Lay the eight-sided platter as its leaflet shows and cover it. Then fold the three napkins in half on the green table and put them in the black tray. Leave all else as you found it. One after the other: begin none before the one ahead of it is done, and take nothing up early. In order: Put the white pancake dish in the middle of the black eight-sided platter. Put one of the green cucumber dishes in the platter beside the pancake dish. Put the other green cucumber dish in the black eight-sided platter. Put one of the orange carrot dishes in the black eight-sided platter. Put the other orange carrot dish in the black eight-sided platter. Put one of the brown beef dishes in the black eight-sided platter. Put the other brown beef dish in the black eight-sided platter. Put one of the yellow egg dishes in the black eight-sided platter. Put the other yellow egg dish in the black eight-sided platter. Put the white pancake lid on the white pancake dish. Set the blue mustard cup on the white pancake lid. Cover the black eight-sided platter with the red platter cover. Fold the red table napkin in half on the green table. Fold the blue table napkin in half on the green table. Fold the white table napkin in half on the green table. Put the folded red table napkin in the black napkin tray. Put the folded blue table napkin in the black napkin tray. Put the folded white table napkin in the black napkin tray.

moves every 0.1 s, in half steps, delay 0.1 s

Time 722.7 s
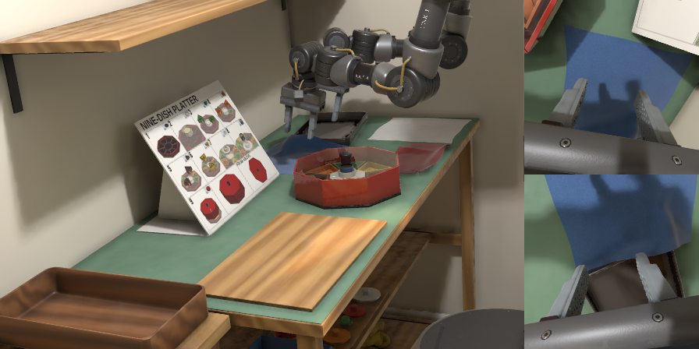C518 R526644816476597499412479543056e615604821 L507644778482597516412476540056e576603719

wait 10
R496502500 L496502500499500498500
R489506501501500497497 L490506503499500498497
R478512506502500495500 L479512507495500496500
R468516509500500491500 L470518508494500494500
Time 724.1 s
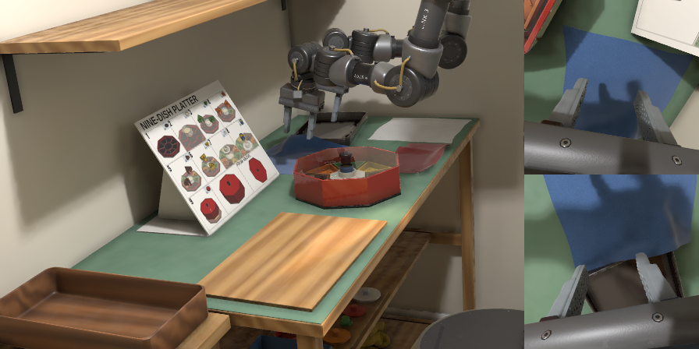C518 R525645817477597499412480543056e614604821 L506644778482597516411477540056e575602720

R460522511500500488500 L460522511493500492497
R456526511500500488496 L456528511491500492495
R456528511500500488500 L456528511490502490500
R460530511500500488500 L460530511490502490500
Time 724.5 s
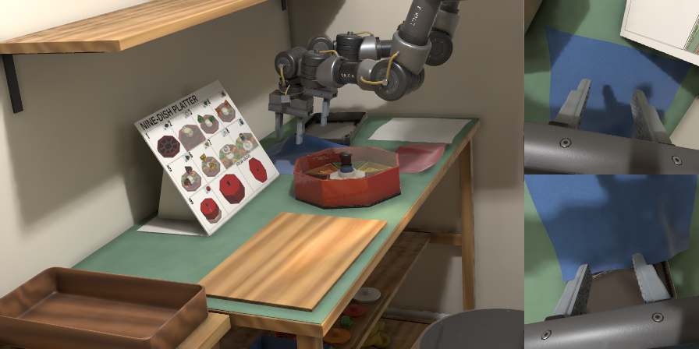C518 R517649818484599499411486543049e603600821 L499649780487599511410484542048e566598725

R466532510502500487500 L469532510492500491500
R474534508502500487500 L476536507492500491500
R482536505500500488500 L484538504492500491500
R489536501500500491500 L488536502493500492500
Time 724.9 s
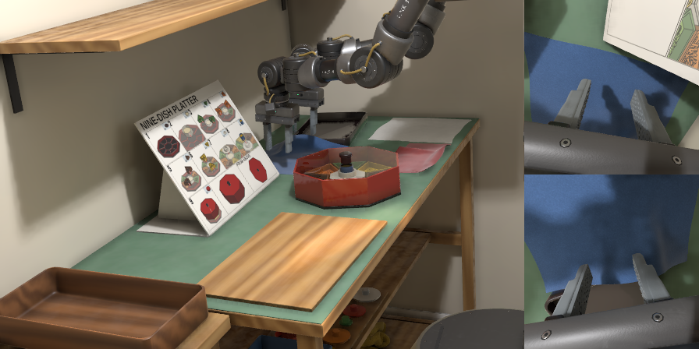C518 R510656821493600500410494543049e591594821 L492656782495600504410494543048e555591732

R494536501501500493500 L494534501495500496500
R497532502 L497530499496500497500
R500526500501500497500 L500528500
R502522499 L498522501
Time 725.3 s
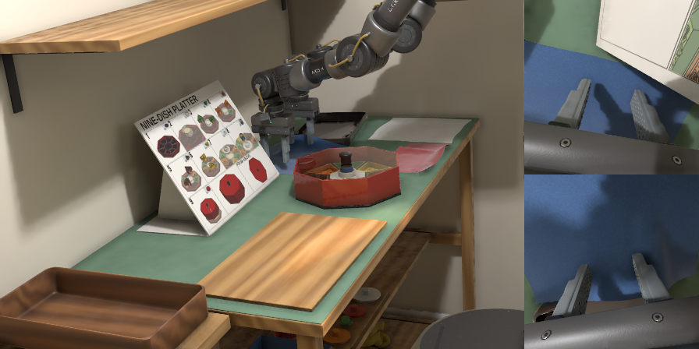C518 R508663821499600500410499543049e584590821 L490664782499600500410499543048e549585736

R500514500 L503516501499500498500
R500508500 L500508500
R499504498
hold
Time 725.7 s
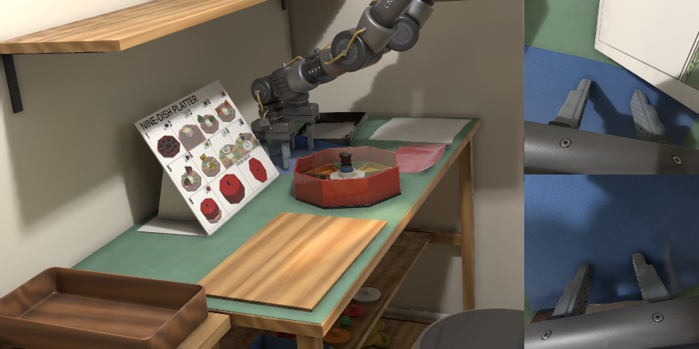C518 R508667821500600500410500543049e583589821 L490667782500600500410500543048e546583738

hold
hold
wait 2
L502500499
hold
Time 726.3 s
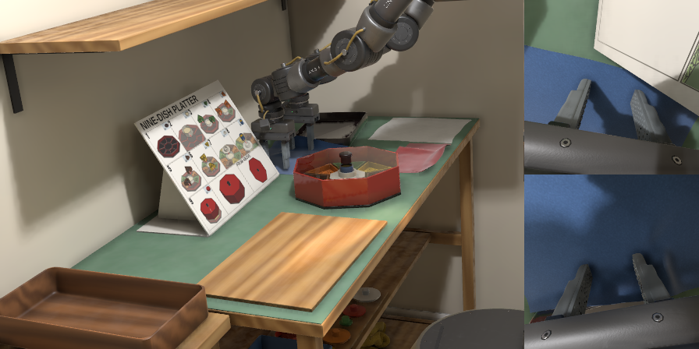C518 R508667821500600500410500543049e582589821 L490667782500600500410500543048e546582738

hold
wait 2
R500502500 L500502500
R500504500 L500504500
R500506500 L500506500
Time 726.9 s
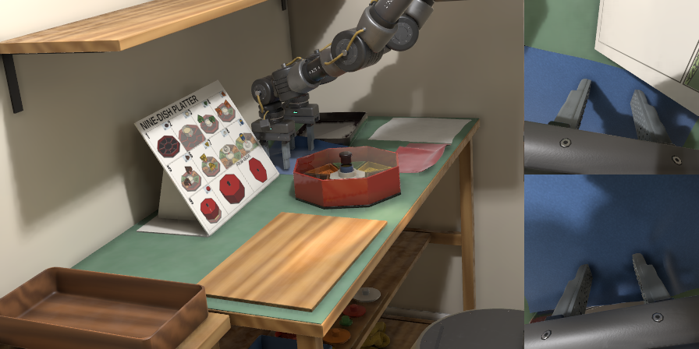C518 R508668821500600500410500543049e582589821 L490667782500600500410500543048e547583738

R500506500 L502506499
R500506500 L500506500
R502506499 L500506500
R502506499500500500497 L500506500
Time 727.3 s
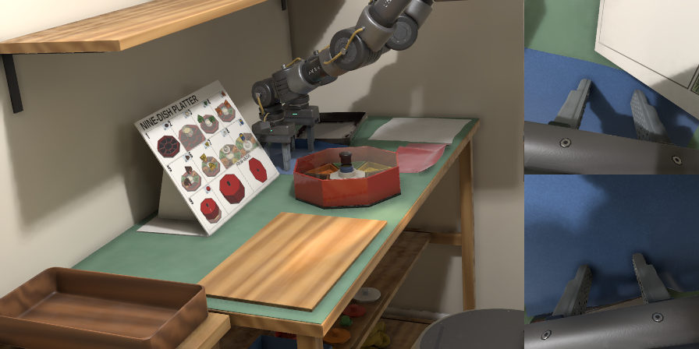C518 R508669821500600500410500543049e582588821 L490669782500600500410500543048e546582738

R500506500500500500492 L500506500500500500493
hold
R500508500
hold
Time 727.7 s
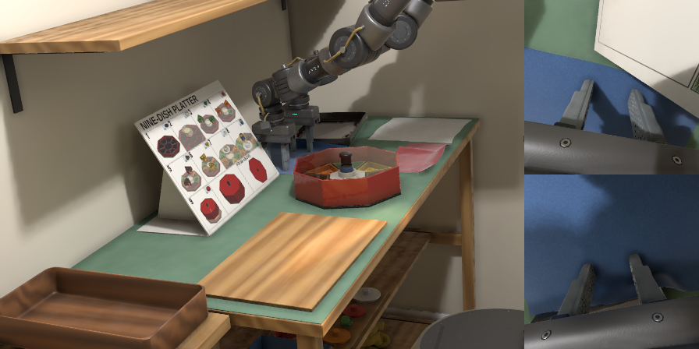C518 R508669821500600500410500543041e581588821 L490669782500600500410500543042e545581739

R500506500500500500494 L500506500502500499494
hold
R499506503500502500494 L501506497500500500493
hold
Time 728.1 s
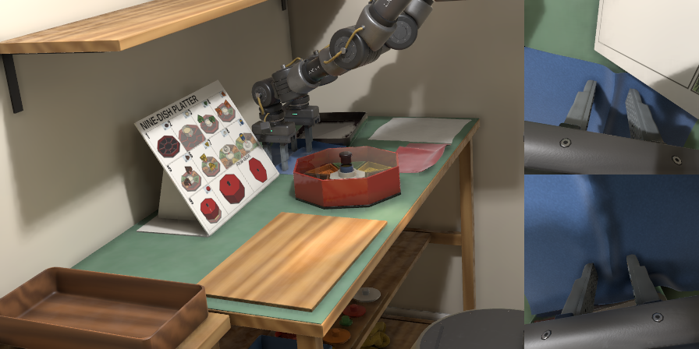C518 R508669821500600500410500543031e581588821 L490669782500600500410500543030e546581738

R501506502500500500500
hold
R501506502500500500493 L499506498500500500494
hold
